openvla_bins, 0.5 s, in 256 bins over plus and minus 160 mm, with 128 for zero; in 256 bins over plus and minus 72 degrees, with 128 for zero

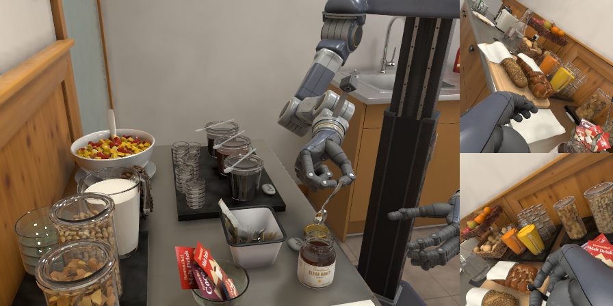R 182 61 650, 32 71 -62, -94 13 -33, 0, tips 17 35 107, 19 54 108, 7 45 65, -10 42 57, -22 41 52. L 324 146 721, -97 21 15, 5 -41 91, 88, tips 15 5 124, 21 -98 125, 4 -98 125, -13 -99 121, -28 -99 105. Camera 546, 0 -91 -41

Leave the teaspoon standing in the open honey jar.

126 147 142 118 129 125 1 128 128 128 128 128 128 128 128 128 128 128 128 128 128 128 128 128 128 128 128 128 234 128 128 128 128 128 128 128 128 128 128 128 128 128 128 128
